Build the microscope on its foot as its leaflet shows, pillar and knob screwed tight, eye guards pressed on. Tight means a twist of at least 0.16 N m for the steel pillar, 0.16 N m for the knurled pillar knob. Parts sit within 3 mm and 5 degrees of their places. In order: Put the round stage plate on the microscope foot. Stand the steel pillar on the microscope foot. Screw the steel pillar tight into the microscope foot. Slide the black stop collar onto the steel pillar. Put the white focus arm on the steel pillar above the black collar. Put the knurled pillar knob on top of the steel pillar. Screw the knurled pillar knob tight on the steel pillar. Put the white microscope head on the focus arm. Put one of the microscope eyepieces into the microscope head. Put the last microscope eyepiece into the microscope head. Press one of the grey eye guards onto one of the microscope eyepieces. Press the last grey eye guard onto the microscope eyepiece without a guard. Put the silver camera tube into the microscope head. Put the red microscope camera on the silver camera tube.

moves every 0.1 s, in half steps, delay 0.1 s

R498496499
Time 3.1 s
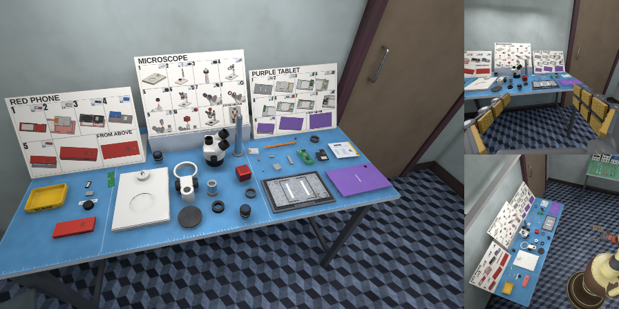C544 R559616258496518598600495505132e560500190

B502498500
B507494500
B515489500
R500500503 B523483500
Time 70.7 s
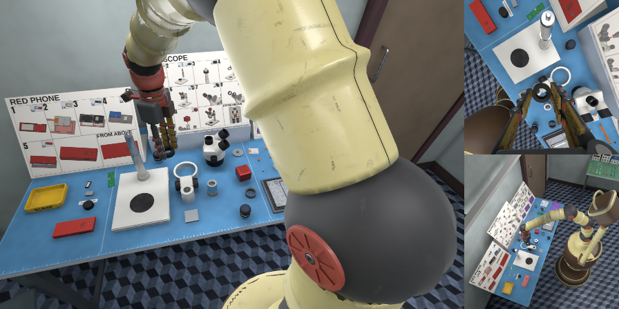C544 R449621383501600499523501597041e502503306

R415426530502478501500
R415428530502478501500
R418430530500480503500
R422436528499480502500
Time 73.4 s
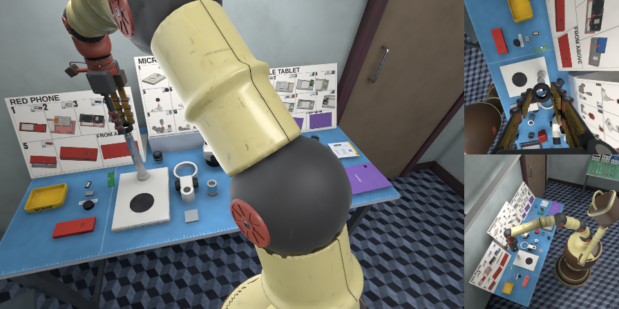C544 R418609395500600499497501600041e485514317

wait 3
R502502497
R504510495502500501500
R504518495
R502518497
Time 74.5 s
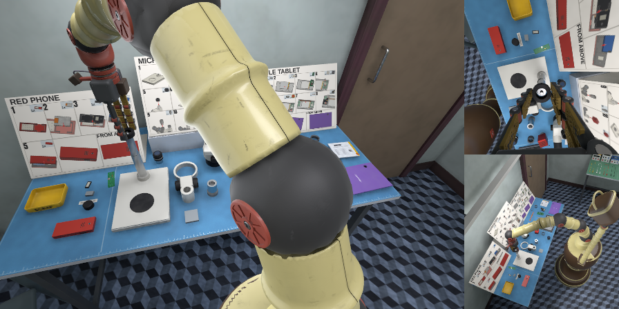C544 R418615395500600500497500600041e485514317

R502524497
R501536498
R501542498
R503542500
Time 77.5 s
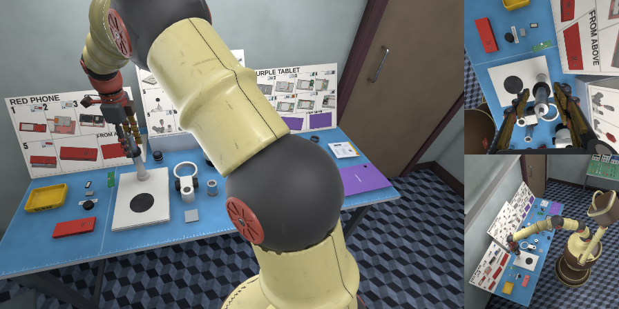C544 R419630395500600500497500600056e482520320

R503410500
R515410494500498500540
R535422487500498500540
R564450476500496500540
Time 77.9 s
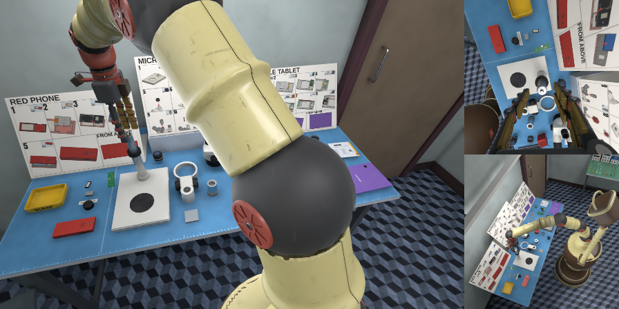C544 R420613394500600500496500600056e485514317

R590488466498492499540
R598536462498490499540
R589576468498490499534
R575596472498490499500
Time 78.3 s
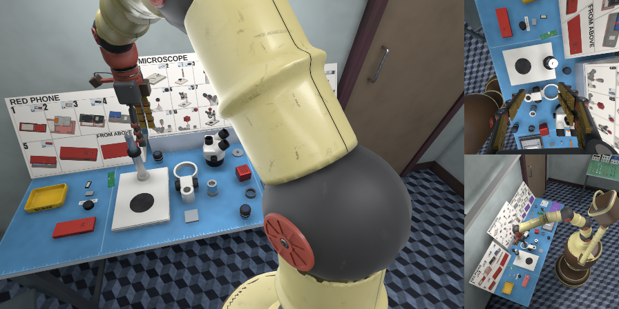C544 R438614388499600500490500600080e496505309

R571602474500490497500
R569598473501492498500
R569590473500492500500
R561578474500492500500
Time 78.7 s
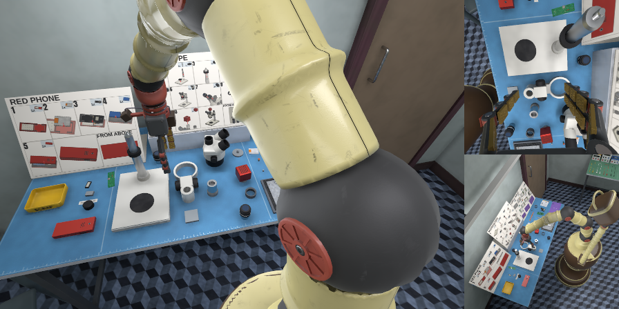C544 R454638382500600499483501599101e501507310

R550566481500494500500
R537548485501496498500
R526530490
R515514494
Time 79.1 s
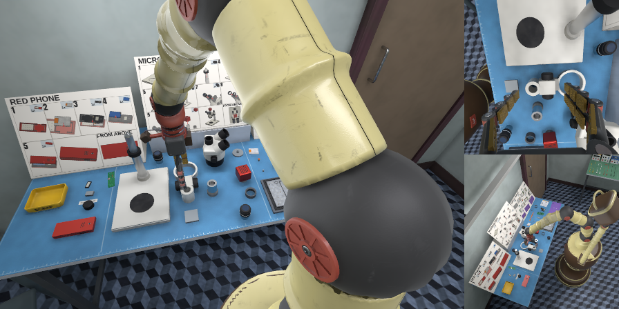C544 R462650378501600499480501598101e502509312

R508504496500498500500
hold
R502498497500500500500
hold
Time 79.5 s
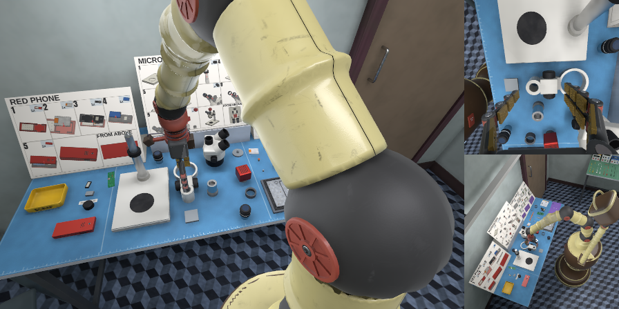C544 R462651378501600499479501598101e502509312

hold
R501496498
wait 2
R501510498
R501524498
R501540498
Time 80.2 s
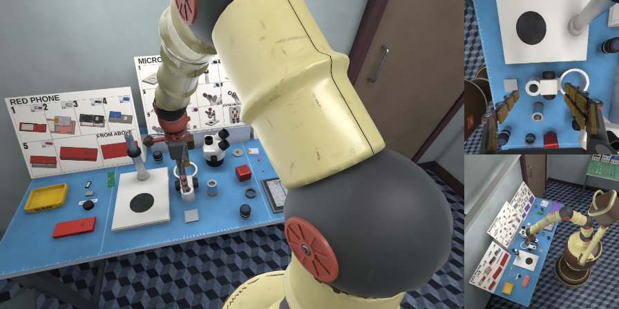C544 R462653378501600499479501598101e501511313

R501544498502500501500
R501538498
R501524498
R502516497
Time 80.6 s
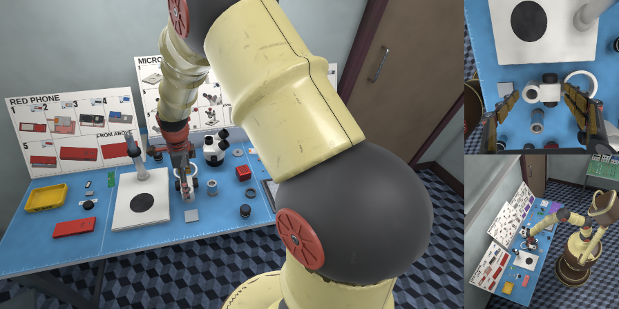C544 R462661378500600499479501598101e499514316

R502514497
R501508498
hold
hold
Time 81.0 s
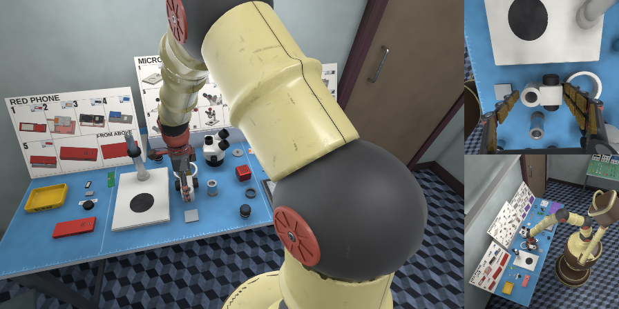C544 R462664378500600500479500598102e498516318

R504494498500500500476
hold
hold
hold
R501498498
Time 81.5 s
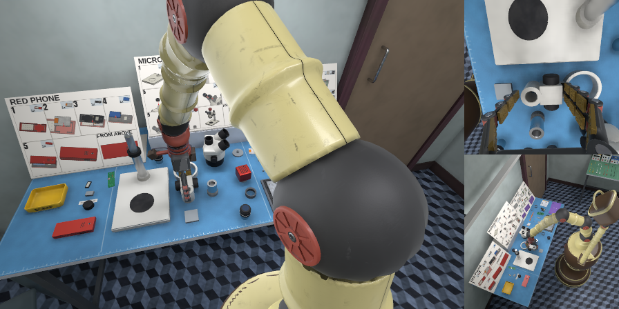C544 R462664378500600500479501598099e498516318

hold
hold
hold
hold
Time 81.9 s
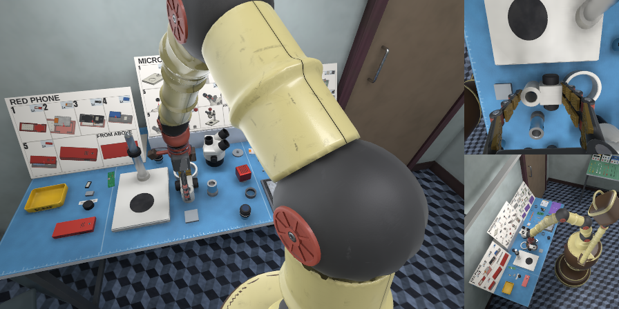C544 R462664378500600500479500598087e498516318

hold
R501486498
R501472498
R500448500502492501500
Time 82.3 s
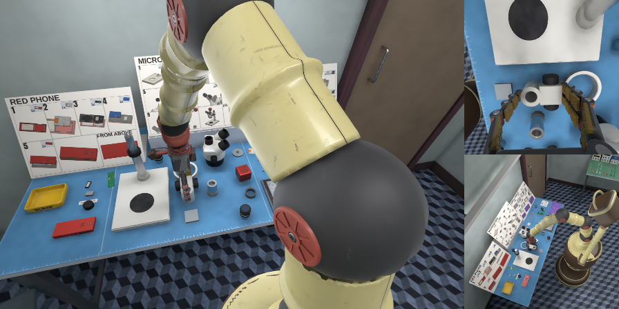C544 R462664378501600499479501598087e498515318

R503428500502478501500
R504406498502452501500
R503394500500430500500
R500384500500414500500
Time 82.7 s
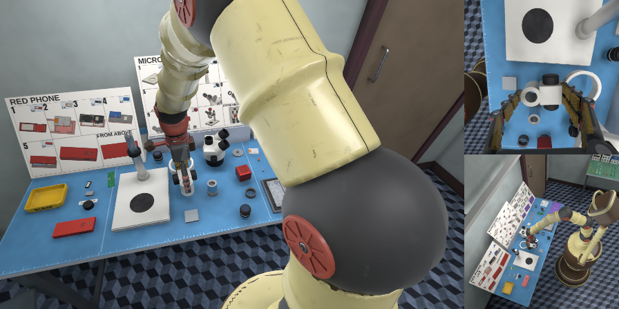C544 R462651378500600499463500593087e502509312

R500380500500406500500
R503378500500404500500
R503376500501404498500
R503376500500404500500
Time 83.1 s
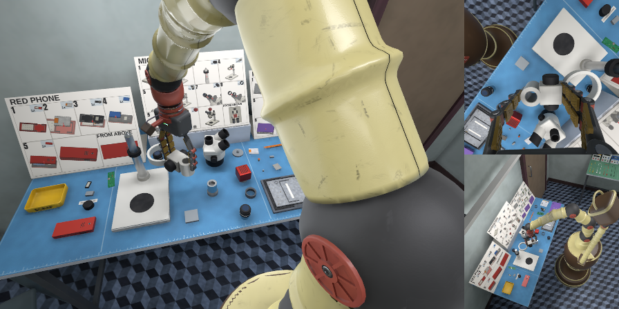C544 R462628378500600499414500551087e508501302

R502378501500402500500
R498384503502404501500
R486394505502404501500
R460418509500404500500
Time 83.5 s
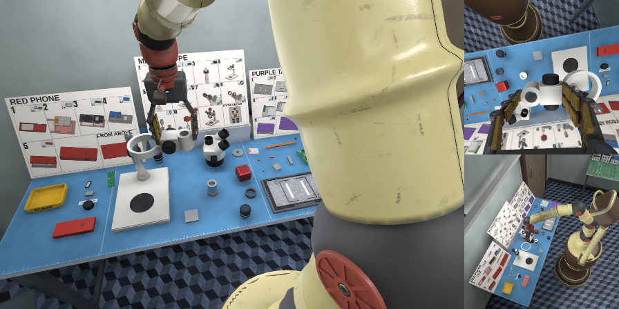C544 R462602379500600500403500475087e513494294

R432446516500404500500
R408476524500404500500
R394490526500404503500
R395500524500406503500
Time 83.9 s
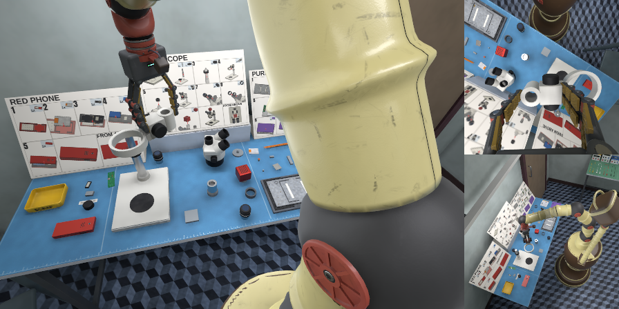C544 R446593383502600499442500418087e503498301

R403504521500412503500
R418512517502424504500
R435520512502438504500
R453520509500452503500
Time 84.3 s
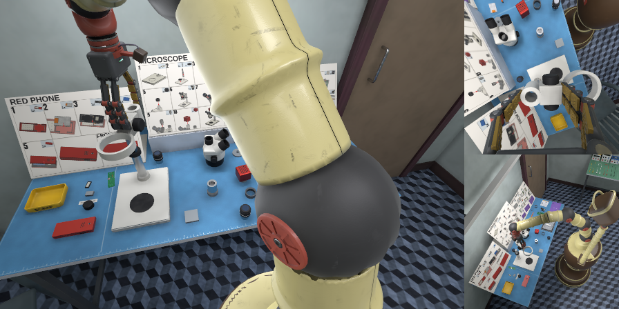C544 R428595387502600499493499400087e494504308

R468514505500466503500
R483512502500480503500
R494512498499490502500
R500512497
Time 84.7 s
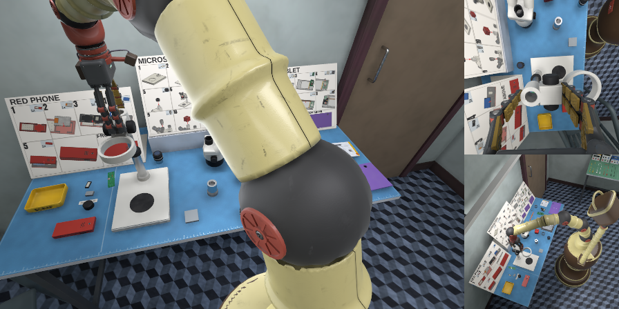C544 R420601389500600500521500402087e488508311

R501510498
R501506498
hold
hold
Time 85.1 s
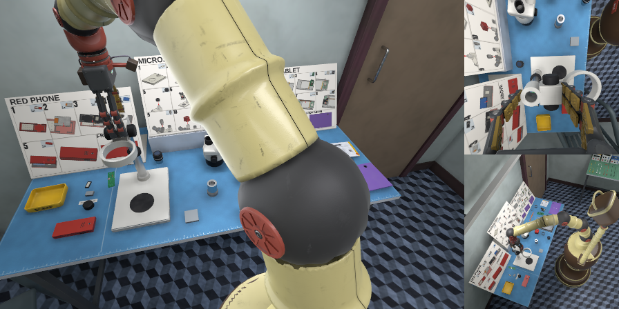C544 R419604389500600499522499402087e488509312

hold
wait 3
R507498498
R508504499
R508512499
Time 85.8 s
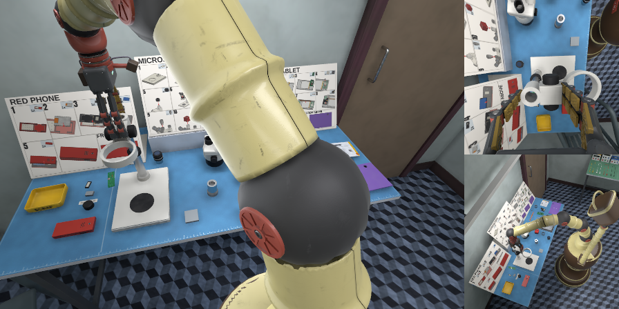C544 R420605389500600500522499402087e488509312

R504516498
R502514497
R502508497
R504508498
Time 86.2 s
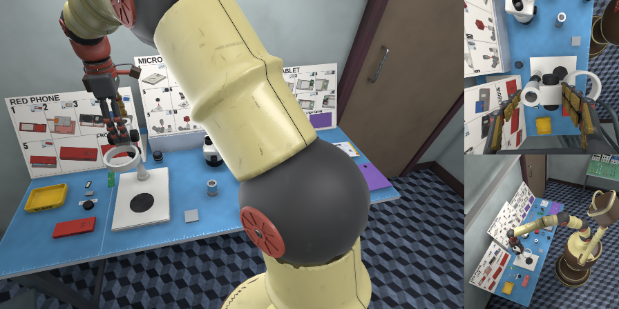C544 R420609389500600499522499402087e487510312

R504514498
R502524497
R502536497
R502542497
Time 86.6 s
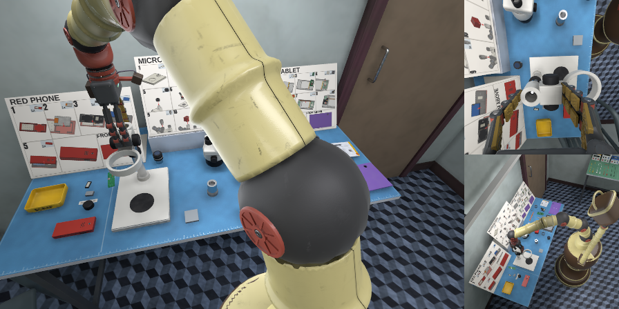C544 R420615389500600500522500402087e487512314

R502542497
R502532497
R502522497
R502514497
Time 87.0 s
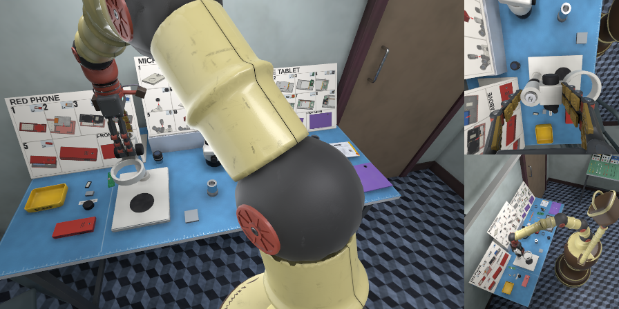C544 R420623389500600500522500402087e485514315

R502508497
hold
hold
R502494497
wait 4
R502498497500500500514
hold
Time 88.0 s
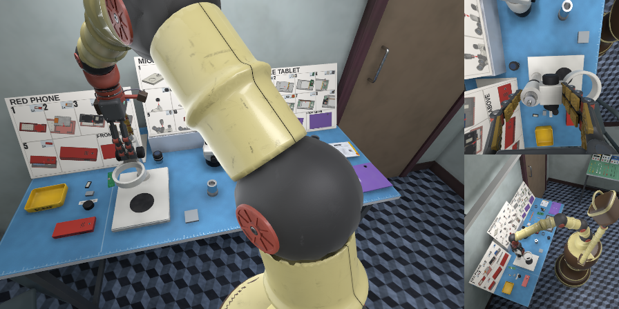C544 R420626389500600500522500402087e485515315

hold
hold
hold
R503496500
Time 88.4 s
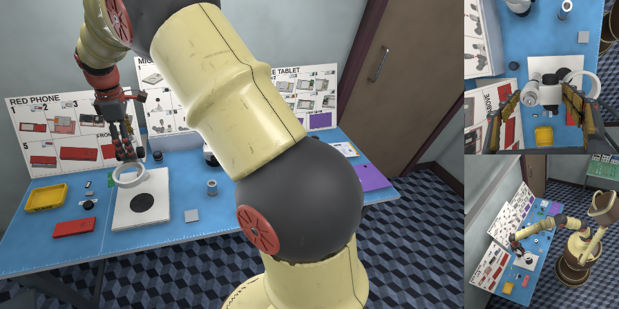C544 R420626389500600500522500402100e485515316

R503490500
R503480500
R502462497
R502440497
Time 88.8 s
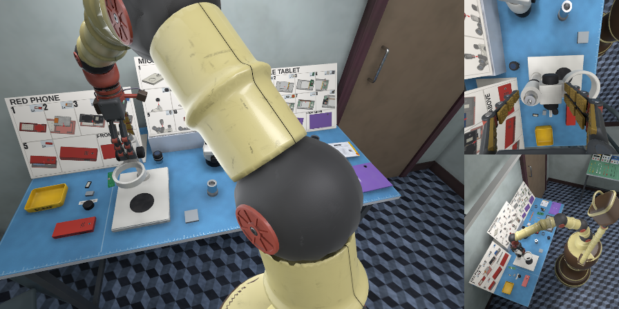C544 R420625389500600500522499402101e485514315

R489434489500500500460
R466444476500498500460
R440478460500494500460
R420520450500492500500
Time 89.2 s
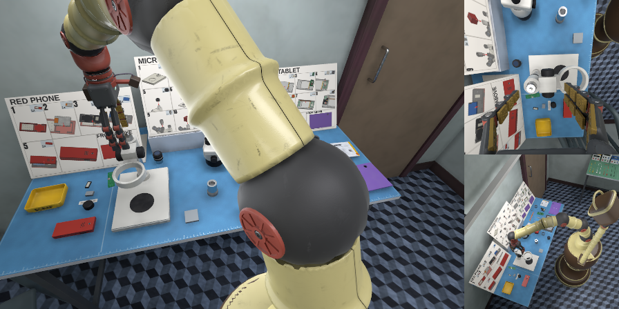C544 R417613387500600500522500402101e485511313

R416560445500492500500
R424586451499492502460
R435596457499490502460
R439600458500490503460
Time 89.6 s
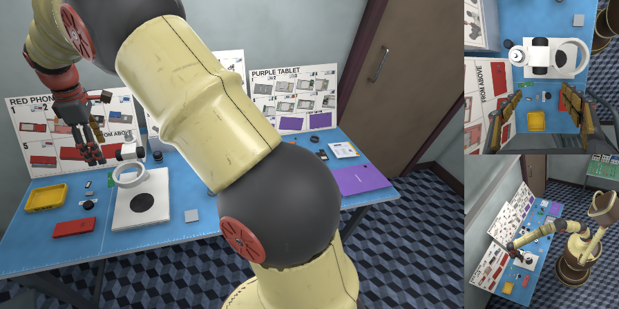C544 R398626377501600499528499404081e472520312

R441596459500492503500
R442592460500492503500
R449582465500492503500
R459568471500494503500
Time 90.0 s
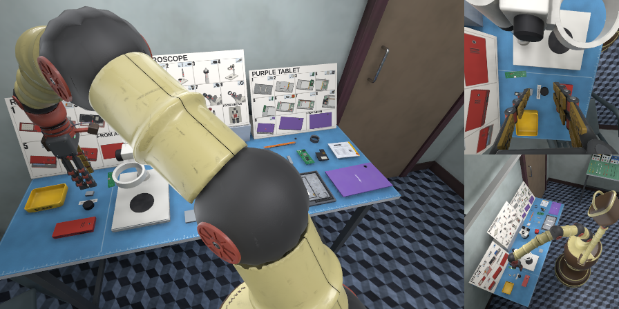C544 R386646369501600499535499406046e461531312

R472548478500496503500
R481530485
R489514491502498501500
hold
